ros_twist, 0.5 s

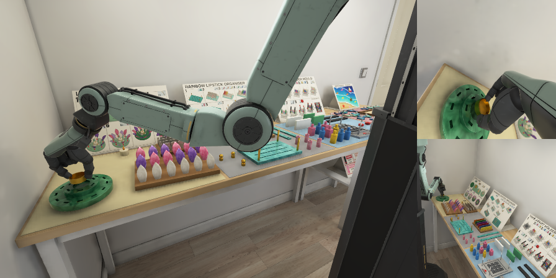R 705 43 68, 12 -23 -96, 96 28 5, 22, tips 20 28 148, 20 85 150, 8 54 75, -13 51 67. Base. Camera 208 425 357, 24 -90 -36, -97 -25 -2

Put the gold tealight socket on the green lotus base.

twist: {linear: {x: 0.000, y: -0.001, z: -0.005}, angular: {x: -0.01, y: 0.01, z: -0.01}}
gripper: {position: 0.007}
thumb: {thumb_x: 0.000, thumb_y: 0.000, thumb_z: 0.000}
index: {index_x: 0.000, index_y: 0.000, index_z: 0.000}
middle: {middle_x: 0.000, middle_y: 0.000, middle_z: 0.000}
ring: {ring_x: 0.000, ring_y: 0.000, ring_z: 0.000}
cmd_vel: {linear: {x: 0.000, y: 0.000}, angular: {z: 0.000}}
